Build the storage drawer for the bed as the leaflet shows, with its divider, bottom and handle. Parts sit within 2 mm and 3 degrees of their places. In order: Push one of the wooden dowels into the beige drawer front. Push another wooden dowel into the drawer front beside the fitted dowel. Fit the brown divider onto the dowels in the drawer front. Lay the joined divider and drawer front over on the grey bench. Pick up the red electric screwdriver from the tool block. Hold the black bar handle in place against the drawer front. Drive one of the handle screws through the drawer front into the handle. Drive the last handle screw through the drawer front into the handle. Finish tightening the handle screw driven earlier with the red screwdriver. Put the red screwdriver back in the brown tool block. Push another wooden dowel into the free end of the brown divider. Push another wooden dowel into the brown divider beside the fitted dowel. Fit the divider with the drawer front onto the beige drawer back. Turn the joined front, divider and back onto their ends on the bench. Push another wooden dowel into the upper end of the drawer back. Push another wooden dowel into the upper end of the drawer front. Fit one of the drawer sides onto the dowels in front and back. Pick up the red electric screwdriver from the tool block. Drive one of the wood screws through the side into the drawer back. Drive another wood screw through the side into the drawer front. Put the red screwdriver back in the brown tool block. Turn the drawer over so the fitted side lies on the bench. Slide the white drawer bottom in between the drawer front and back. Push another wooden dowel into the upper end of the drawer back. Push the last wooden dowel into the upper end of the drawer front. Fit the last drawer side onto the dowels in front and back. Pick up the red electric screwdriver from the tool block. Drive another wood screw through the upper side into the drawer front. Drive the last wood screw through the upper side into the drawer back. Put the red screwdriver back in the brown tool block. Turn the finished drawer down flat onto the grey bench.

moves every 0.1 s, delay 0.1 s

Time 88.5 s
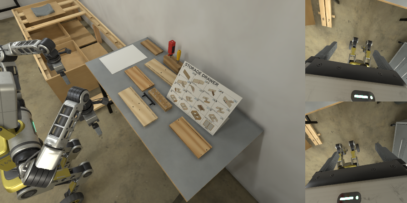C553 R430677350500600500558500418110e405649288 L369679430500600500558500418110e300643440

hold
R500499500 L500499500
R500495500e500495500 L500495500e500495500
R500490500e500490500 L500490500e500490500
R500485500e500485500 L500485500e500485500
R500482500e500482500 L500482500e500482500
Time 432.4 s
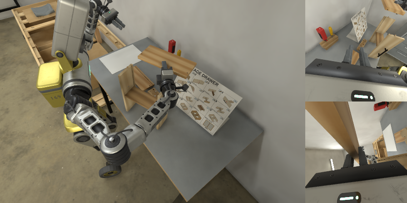C553 R510637411492501600499600499015e467631301 L449647510577546456450499413020e373685523

R496497499501500499500 B450500501
B447500501
B453500500
B464500500
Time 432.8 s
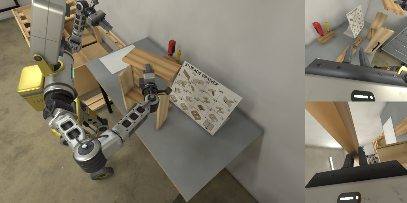C553 R491636406492501600500600499015e451631297 L430647504577546456451500413020e357685519

B481500500
hold
hold
hold
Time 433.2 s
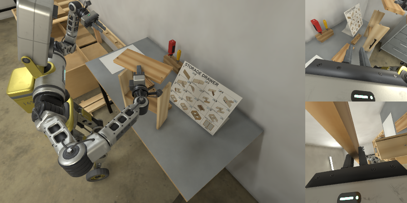C553 R484636404492501600499600499015e442631294 L423647502577546456451500413020e348686516

hold
hold
hold
R500501500
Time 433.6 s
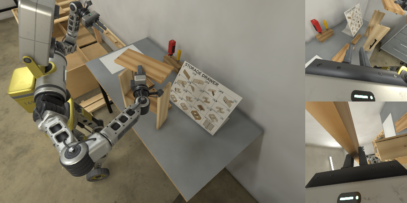C553 R484636404492501600500600499015e442631294 L423647502577546456451500413020e348686516

R500507500
R501515500501501500500
R502525500
R501532499501501499500
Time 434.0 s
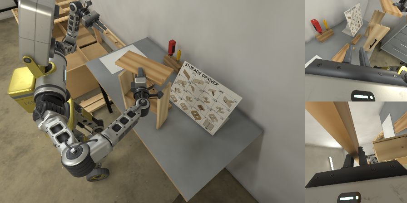C553 R485643404493500600500600500015e443634294 L423647502577546456451500413020e348686516

R501531499
R500524500
R500516500
R499510500
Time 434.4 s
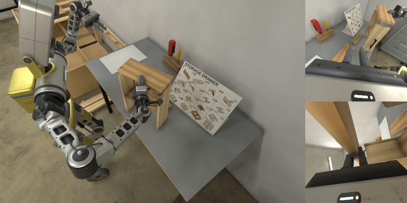C553 R485654403493500600500600500015e444639294 L423647502577546456451500413020e348685516

R500504500
hold
hold
hold
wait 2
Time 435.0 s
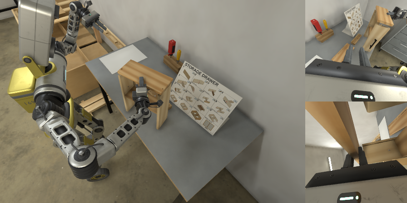C553 R485655403493500600500600500015e444639294 L423647502577546456451500413020e348686516

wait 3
R499500501
R498500501500500501500
R498501502
R498503502500501500500
R498505501
